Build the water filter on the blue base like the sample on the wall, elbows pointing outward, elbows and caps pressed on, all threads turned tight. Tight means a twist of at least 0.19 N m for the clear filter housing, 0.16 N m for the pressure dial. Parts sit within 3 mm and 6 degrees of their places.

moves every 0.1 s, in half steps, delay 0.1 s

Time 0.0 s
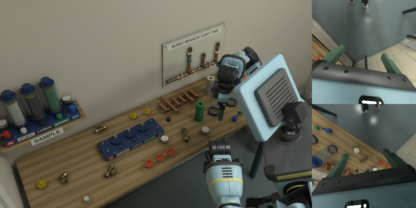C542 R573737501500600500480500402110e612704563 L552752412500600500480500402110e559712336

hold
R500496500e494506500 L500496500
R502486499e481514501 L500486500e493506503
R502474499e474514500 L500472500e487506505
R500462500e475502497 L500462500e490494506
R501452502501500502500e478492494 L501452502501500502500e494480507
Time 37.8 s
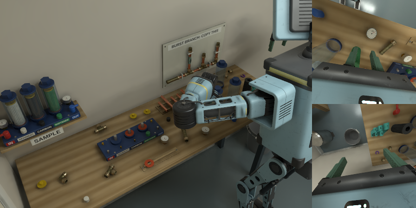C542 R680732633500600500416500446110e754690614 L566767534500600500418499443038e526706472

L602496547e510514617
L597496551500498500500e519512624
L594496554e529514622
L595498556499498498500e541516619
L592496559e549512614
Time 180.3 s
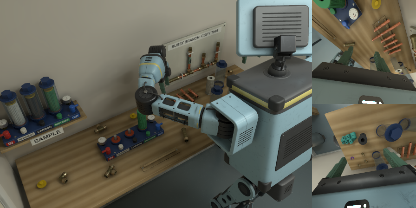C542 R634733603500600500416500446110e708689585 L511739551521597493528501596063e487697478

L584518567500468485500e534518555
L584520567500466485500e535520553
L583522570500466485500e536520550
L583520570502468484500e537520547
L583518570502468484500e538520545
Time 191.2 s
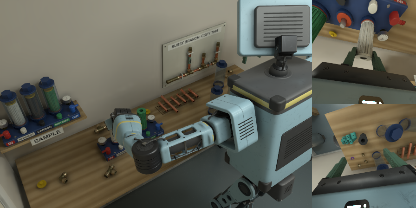C542 R635733603500600500416500446110e708689584 L441759504466579551416499446045e488699407

L504506498
L501496502
hold
hold
hold
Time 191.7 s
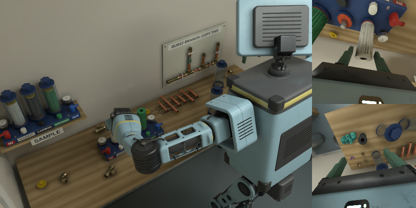C542 R634733603500600500416500446110e708689584 L441759504468580550416500446062e488699407

hold
hold
hold
L500478500
L498452501497500499500
L499430503
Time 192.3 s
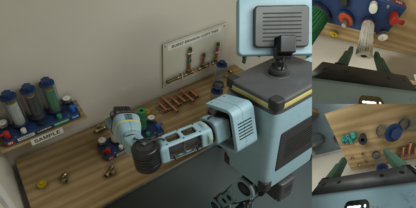C542 R634733603500600500416500446110e708689584 L441754504468581549416500446062e488698406

L502428510497498499468
L509460527491498495500
L518502549485500491500
L525532570479500487500e467516587
L530546583477500486500
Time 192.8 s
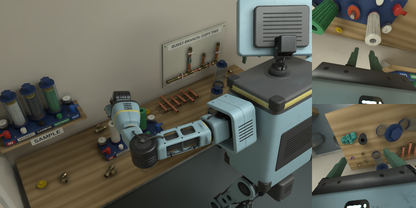C542 R634733603500600500416500446110e708689584 L445748513474588541416500446030e484700418

L534550588474500485500
L536554587473500483500
L535552585473500483500
L533550586474500485500
L534550588474500485500
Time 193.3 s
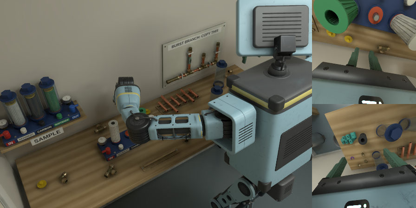C542 R634733603500600500416500446110e708689585 L454762537489598518416500446030e481706453

L533550586474500485500e534514644
L529554575478500488500e543514631
L522556558483500490500e550520611
L513564531
L504562509497500499500
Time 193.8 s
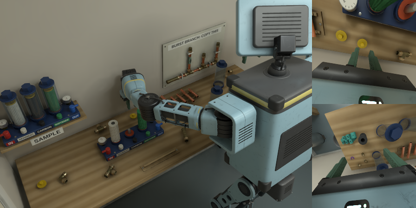C542 R634733604500600500416500446110e708689585 L462777555500600500415500447030e492711484

L497550499
L497534499
L500518500
L500510500
hold
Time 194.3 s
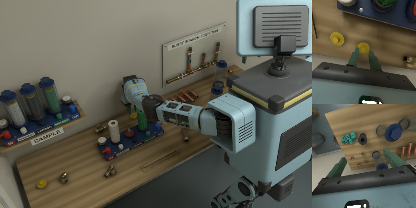C542 R634733604500600500416500446110e708689585 L462785554500600500416500447030e494715486

L500502500
hold
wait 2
L501512502
L502526504
L501530502
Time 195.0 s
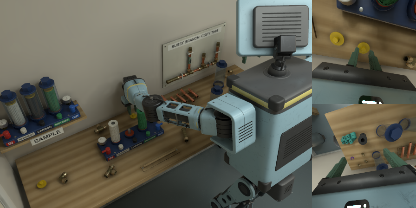C542 R634733603500600500416500446110e708689585 L462787555500600500416500446030e495717487

L500524500
L500514500
L500506500
hold
L500500500500500500470
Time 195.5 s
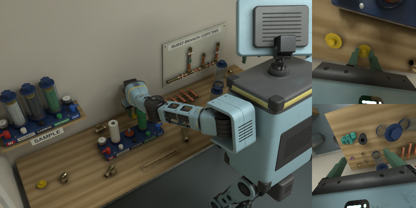C542 R634733603500600500416500446110e708689585 L462791555500600500416500446030e496719488

hold
hold
hold
hold
hold
L500476500
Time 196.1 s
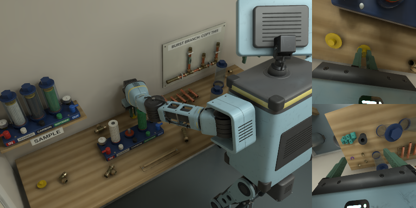C542 R634733603500600500416500446110e708689585 L462791555500600500416500446015e496719488

L499448498
L496418491
L493404479500500500500e465450458
L485398465e463446448
L481404449
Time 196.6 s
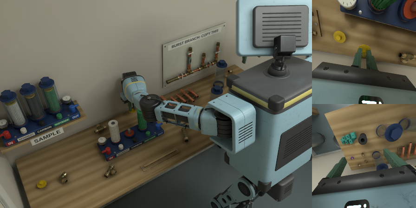C542 R634733604500600500416500446110e708689585 L461772552499600500415500447015e488708479

L475416435499498498500
L471426423
L469438415
L467446410
L464448407
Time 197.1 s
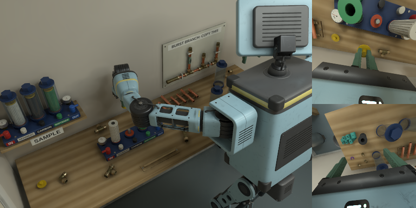C542 R634733604500600500416500446110e708689585 L453752532500600500416500446015e481700458

L464448407
L464450409e496476428
L467454414e499478435
L474476431e501488450
L482502451
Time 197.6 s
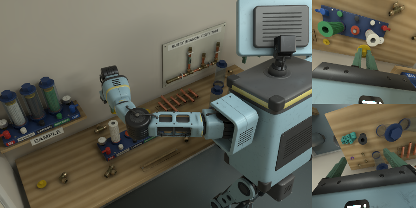C542 R634733603500600500416500446110e708689584 L443739508500600501416500446015e480695439

L490516476
L497524493
L500520500
L500510500
hold
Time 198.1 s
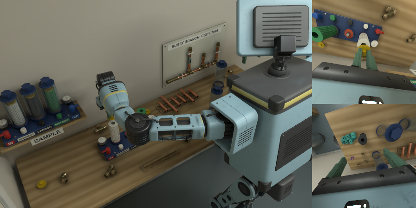C542 R634733604500600500416500446110e708689585 L442743503500600500416500446015e480697436

L500502500
hold
hold
hold
L504506498
L506512498499500498500
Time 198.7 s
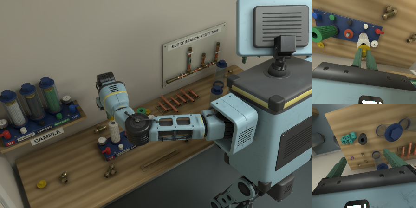C542 R634733604500600500416500446110e708689584 L442743503500600500416500446015e480697436

L504518498
L500524500
L500526500
L500524500
L500520500
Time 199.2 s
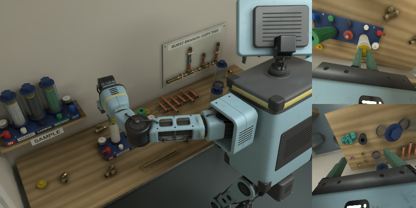C542 R634733604500600500416500446110e708689584 L442749503500600500416500446015e480699436

L500516500
L500510500
hold
hold
hold
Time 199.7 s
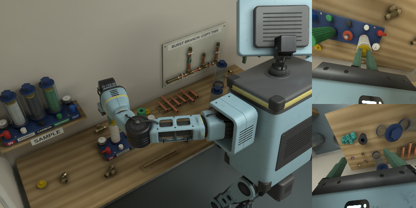C542 R634733603500600500416500446110e708689584 L442751503500600500416500446015e480699436

L500514500
L500524500
L500530500
L502532499
L502532499
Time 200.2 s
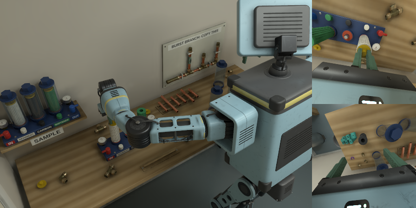C542 R635733603500600500416500446110e708689584 L442752503500600501416500446015e480700436

hold
hold
hold
L501520497
L501510497497500499516
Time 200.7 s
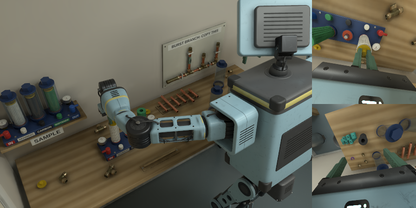C542 R635733603500600500416500446110e708689585 L442752503500600501416500446015e480700436

L502506499
L500500500
hold
hold
hold
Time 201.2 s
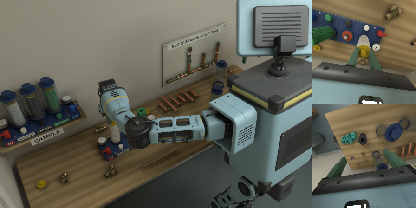C542 R634733604500600500416500446110e708689585 L442752503500600500416500446031e480700436

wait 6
L500502500
hold
hold
L499500503
L500498504500500500470
hold
L501500502
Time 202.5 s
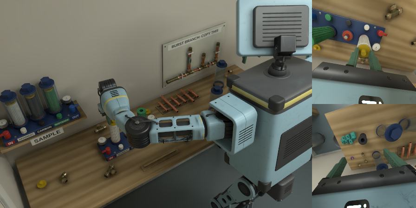C542 R634733604500600500416500446110e708689584 L442752503500600500416500446020e480700436

hold
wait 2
L500508500
L499516498
L498522496
L498528496
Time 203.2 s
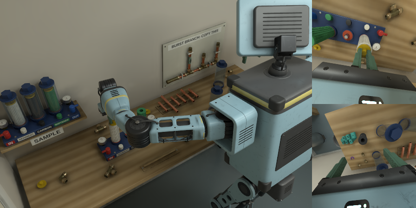C542 R635733603500600500416500446110e708689584 L442752503500600500416500446015e480700436

L498530496499500498500
hold
hold
hold
L498520496
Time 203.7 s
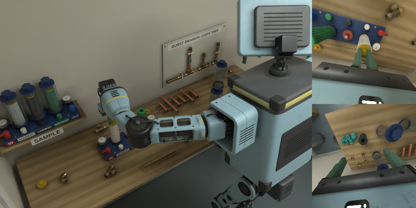C542 R635733603500600500416500446110e708689585 L442752503500600501416500446015e480700436

L499512498497500499516
L501508497
L501504497
hold
L500500500
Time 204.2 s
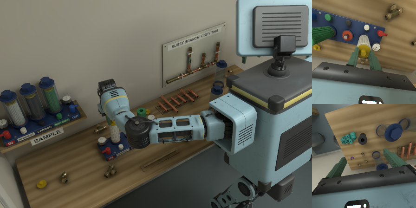C542 R634733603500600500416500446110e708689585 L442753503500600500416500446031e480700436

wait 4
L501500502
L501498502500500500470
L501498502
hold
hold
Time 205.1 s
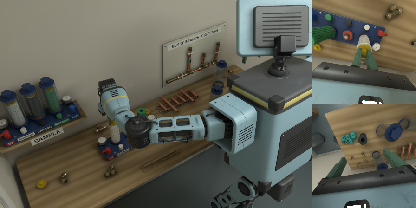C542 R634733604500600500416500446110e708689584 L442752503500600500416500446015e480700436

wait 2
L500508500
L499514498
L499522498
L498528496
L498530496
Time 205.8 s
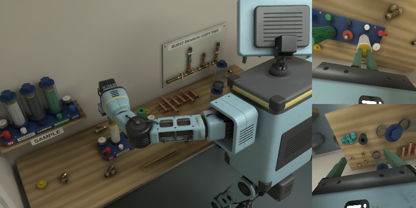C542 R635733603500600500416500446110e708689584 L442752503500600501416500446015e480700436

hold
hold
hold
L498520496
L498512496497500499516
L498506496
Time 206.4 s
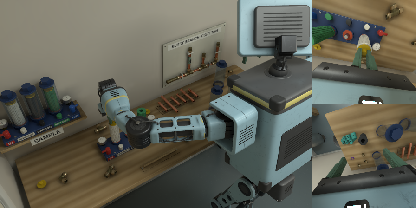C542 R635733603500600500416500446110e708689585 L442752503500600501416500446015e480701436

L499502498
hold
hold
hold
hold
